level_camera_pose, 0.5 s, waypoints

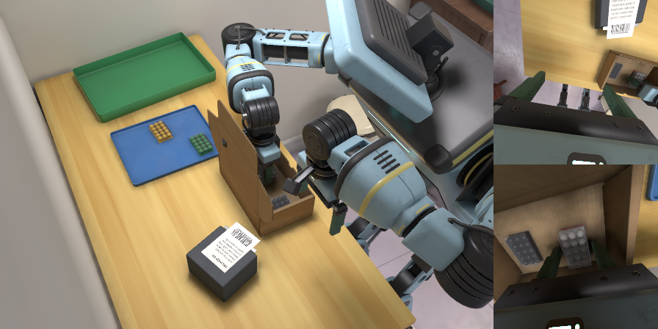R 27 1050 899, 1 100 0, -45 0 89, 58. L 134 848 629, 0 100 0, -46 0 89, 110. Base. Camera 1086, -1 75 66, 100 1 0
R507762475501600500455500589058 L533712407500600500454500589110 B500500500

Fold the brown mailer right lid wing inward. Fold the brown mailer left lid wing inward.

R507729475501600500455500589036
